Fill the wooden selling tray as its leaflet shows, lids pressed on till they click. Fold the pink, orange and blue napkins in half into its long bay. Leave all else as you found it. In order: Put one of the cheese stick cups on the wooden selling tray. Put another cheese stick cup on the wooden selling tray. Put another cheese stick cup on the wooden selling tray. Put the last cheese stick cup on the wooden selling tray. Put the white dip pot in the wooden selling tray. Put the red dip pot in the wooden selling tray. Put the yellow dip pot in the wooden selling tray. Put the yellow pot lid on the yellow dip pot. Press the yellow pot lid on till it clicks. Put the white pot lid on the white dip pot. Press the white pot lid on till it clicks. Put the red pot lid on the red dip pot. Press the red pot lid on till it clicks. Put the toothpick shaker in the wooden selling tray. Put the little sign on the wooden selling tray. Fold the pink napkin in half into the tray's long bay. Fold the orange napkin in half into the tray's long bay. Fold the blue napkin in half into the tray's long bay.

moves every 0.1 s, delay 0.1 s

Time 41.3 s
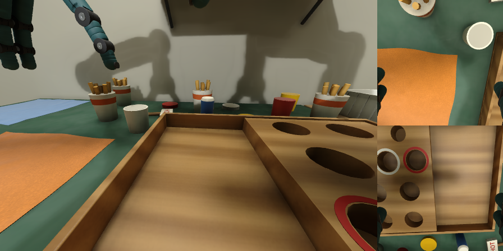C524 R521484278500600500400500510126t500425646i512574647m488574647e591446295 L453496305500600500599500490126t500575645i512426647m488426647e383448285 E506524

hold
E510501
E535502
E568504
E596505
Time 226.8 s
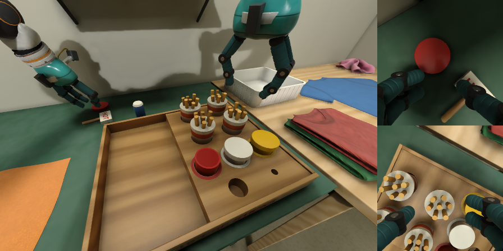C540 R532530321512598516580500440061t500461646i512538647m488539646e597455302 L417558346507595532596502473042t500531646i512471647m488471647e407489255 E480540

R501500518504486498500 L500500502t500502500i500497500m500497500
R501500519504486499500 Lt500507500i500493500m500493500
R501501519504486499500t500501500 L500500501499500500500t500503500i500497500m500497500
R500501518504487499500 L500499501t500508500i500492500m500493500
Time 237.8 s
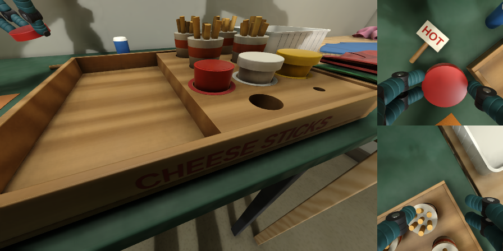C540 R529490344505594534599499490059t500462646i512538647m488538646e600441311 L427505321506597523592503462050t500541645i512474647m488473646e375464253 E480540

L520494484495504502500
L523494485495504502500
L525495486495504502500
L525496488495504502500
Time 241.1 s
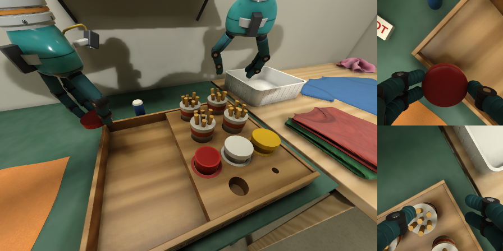C540 R532529342505594534599499490059t500462646i512538647m488538646e598454302 L449541308502599510588503452050t500541645i512474647m488473646e396477249 E480540

R500499500
hold
hold
hold
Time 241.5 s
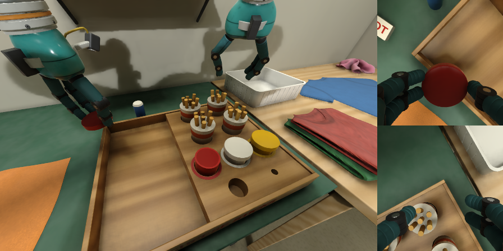C540 R532531342505594533599499490059t500462646i512538647m488538646e598456302 L449542308502599510588503452050t500541645i512474647m488473646e396478249 E480540

R500498500501500500500
L502498500
L505498499
L510498496499501500500
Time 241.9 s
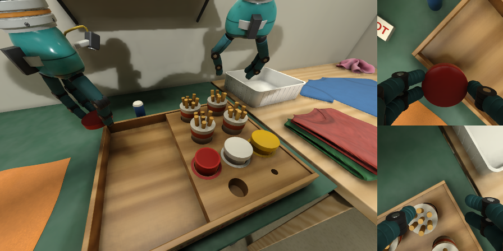C540 R532530342505594534599499490059t500462646i512538647m488538646e598455302 L450542308502599510588503452050t500541645i512474647m488473646e397478249 E480540

L516498494499502501500
L523497492499502501500
L528497491498502501500
L531497490498502501500
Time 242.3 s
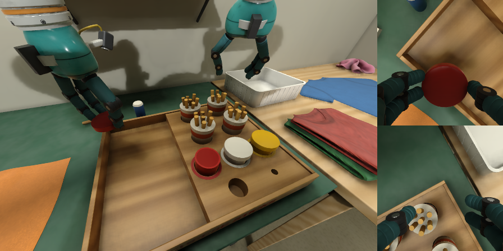C540 R532530342505594534599499490059t500462646i512538647m488538646e598455302 L457541305502600508587503450050t500541645i512474647m488473646e399478252 E480540

L531497490498503501500
L531498490498503501500
L531498490499503501500
L530499490499503501500
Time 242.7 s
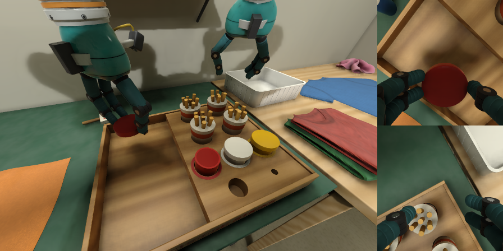C540 R532530342505594534599499490059t500462646i512538647m488538646e598455302 L471540301500600505584502446050t500541645i512474647m488473646e407478257 E480540

L530499491498502501500
R500500500 L531499491498502501500
L531499491498502501500
L531500490499502500500
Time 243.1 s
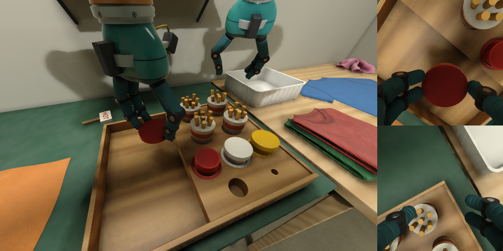C540 R532530342505594534599499490059t500462646i512538647m488538646e598455302 L484540297499600503582503443050t500541645i512474647m488473646e416478262 E480540

L532502489
L533504489
L532506491
L528508494500500500500
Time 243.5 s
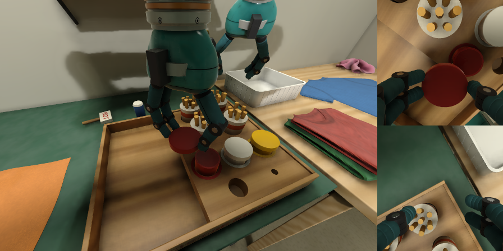C540 R532530342505594534599499490059t500462646i512538647m488538646e598455302 L500542292499600503582502442050t500541645i512474647m488473646e430480267 E480540

L521511496
L514512499
L508511500
L504507501
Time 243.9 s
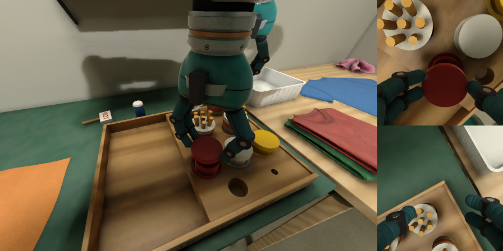C540 R532530342505594534599499490059t500462646i512538647m488538646e598455302 L507547291499600502582502442050t500541645i512474647m488473646e436483268 E480540

L501503500
hold
hold
L499500501
L500501501
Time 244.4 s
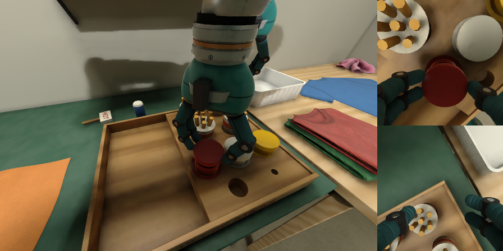C540 R532530342505594534599499490059t500462646i512538647m488538646e598455302 L507547291499600503582502442050t500541645i512474647m488473646e437483268 E480540

L500502501
L500503501
L500504501
L500504500
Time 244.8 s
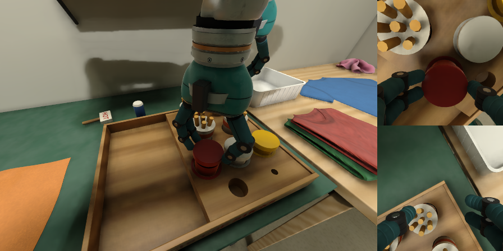C540 R532530342505594534599499490059t500462646i512538647m488538646e598455302 L507548291499600502582502442050t500541645i512474647m488473646e437484268 E480540

L500504500
L500504500
L500505500
L500505500
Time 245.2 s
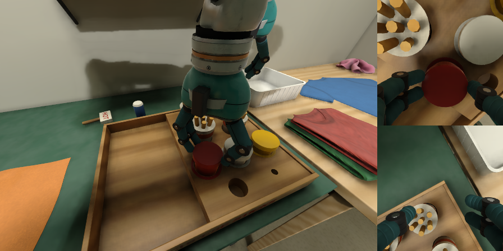C540 R532530342505594534599499490059t500462646i512538647m488538646e598455302 L507550291499600502582502442050t500541645i512474647m488473646e437485267 E480540

L500504500
L500504500
hold
L499503500i500506498
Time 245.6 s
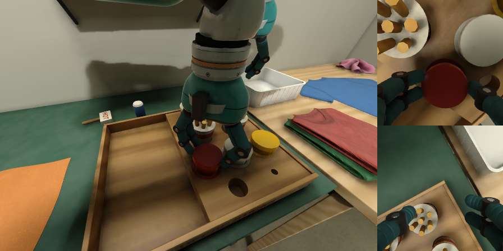C540 R532530342505594534599499490059t500462646i512538647m488538646e598455302 L507552291500600502582502442050t500540645i512474647m488473646e437485267 E480540

hold
L500500500
hold
hold
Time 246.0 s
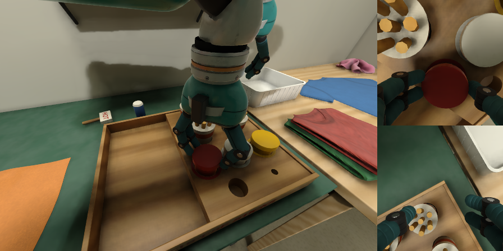C540 R532530342505594534599499490059t500462646i512538647m488538646e598455302 L507552291499600503582502442050t500540645i512474646m488473646e437486267 E480540

Lt500497500i500503500m500502500
Lt500501500i500500501m500501500
Lt500501500i500498500m500498500
Lt500503500i500497500m500497500
Lt500504500i500496499m500495500
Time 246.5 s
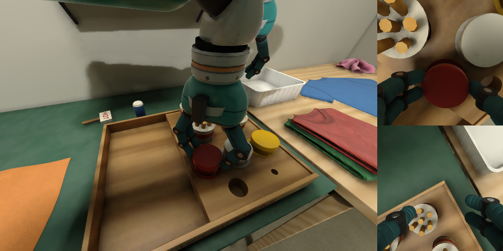C540 R532530342505594534599499490059t500462646i512538647m488538646e598455302 L507552291499600503582502442053t500542645i512473647m488471647e437486267 E480540

Lt500508500i500488500m500488500
Lt500509500i500483500m500484500
Lt500505500
Lt500499500
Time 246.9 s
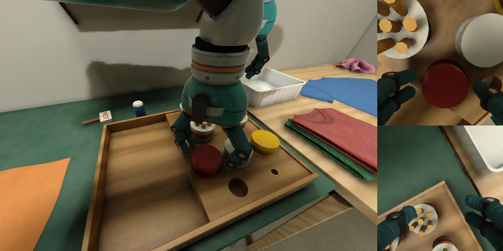C540 R532530342505594534599499490059t500462646i512538647m488538646e598455302 L507552291499600503582502442073t500550645i512460647m488459647e437486267 E480540

Li500496500
hold
hold
L500498500
L500495500
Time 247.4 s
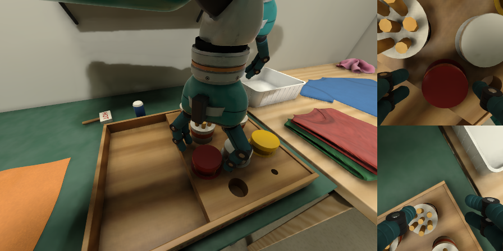C540 R532530342505594534599499490059t500462646i512538647m488538646e598455302 L507552291499600502582502442076t500548645i512455647m488454647e437486267 E480540

L500492500499500500500
L500491500498499500500t500499500m500501500
L501491500t500495500i500503500m500503500
L502492498t500496500
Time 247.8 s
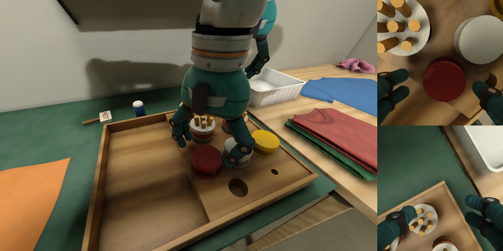C540 R532530342505594534599499490059t500462646i512538647m488538646e598455302 L507549291499600501582501443076t500547645i512455647m488455647e437484268 E480540

L503494497t500493500i500505500m500505500
L503496498t500499500i500501500m500501500
L502498499
hold
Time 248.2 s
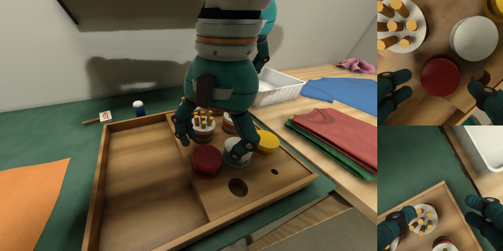C540 R532530342505594534599499490059t500462646i512538647m488538646e598455302 L508547290499600501582501443067t500542645i512458647m488458647e438483268 E480540

hold
Lt500495500i500505500m500505500
hold
Lm500505500
Lt500495500i500505500m500505500
Lt500495500i500505500m500505500
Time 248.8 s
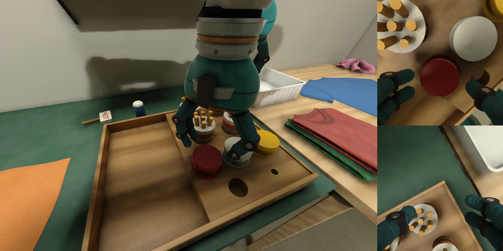C540 R532530342505594534599499490059t500462646i512538647m488538646e598455302 L508547290499600501582501443060t500539645i512462647m488462647e438483268 E480540

Lt500495500i500505500m500505500
Lt500495500i500505500m500505500
Lt500495500i500505500m500505500
Lt500495500i500505500m500505500
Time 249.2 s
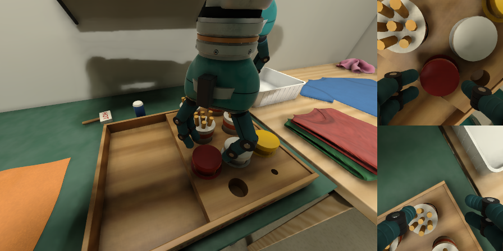C540 R532530342505594534599499490059t500462646i512538647m488538646e598455302 L508547290499600501582501443048t500533645i512467647m488468647e438483268 E480540

Lt500495500i500505500m500505500
Lt500495500i500506500m500505500
Lt500495500i500506500m500505500
Lt500496500i500506500m500505500
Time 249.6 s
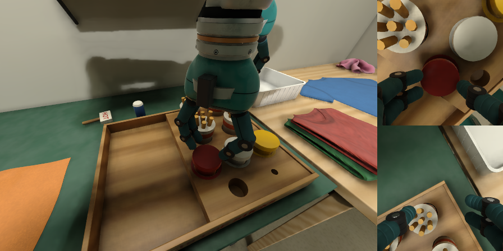C540 R532530342505594534599499490059t500462646i512538647m488538646e598455302 L508547290499600501582501443038t500528645i512472647m488473647e438483268 E480540

Lt500496500i500506500m500505500
Lt500496500i500506500m500505500
Lt500496500i500506500m500505500
Lt500496500i500506500m500505500
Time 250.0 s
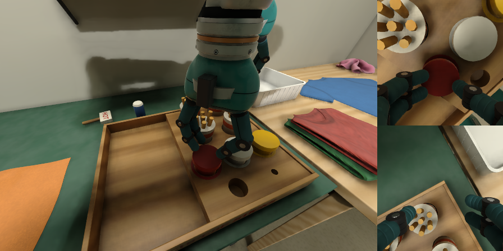C540 R532530342505594534599499490059t500462646i512538647m488538646e598455302 L508547290499600501582501443027t500523645i512479647m488478647e438483268 E480540

Lt500496500i500506500m500505500
Lt500496500i500506500m500505500
Lt500496500i500506500m500505500
Lt500496501i500506500m500505500
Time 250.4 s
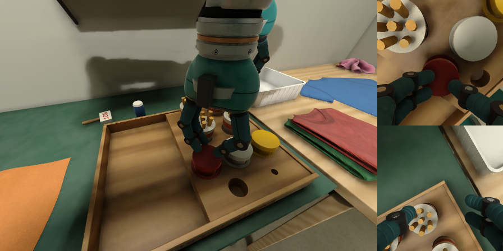C540 R532530342505594534599499490059t500462646i512538647m488538646e598455302 L508547290499600501582501443015t500518645i512487647m488484647e438483268 E480540

Lt500496501i500506500m500505500
Lt500495500i500506500m500505500
Lt500494500i500505500m500505500
Lt500494500m500506500
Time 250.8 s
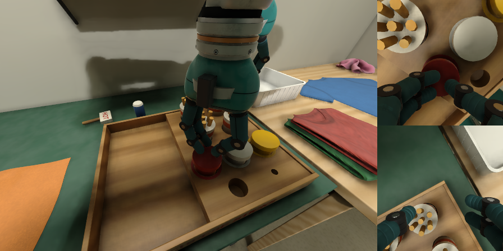C540 R532530342505594534599499490059t500462646i512538647m488538646e598455302 L508547290499600501582501443005t500513646i512493647m488489647e438483268 E480540

Lt500495500m500505500
Lt500496499i500503499m500503499
Lt500487493i500510495m500510495
Lt500479487i500517490m500517491
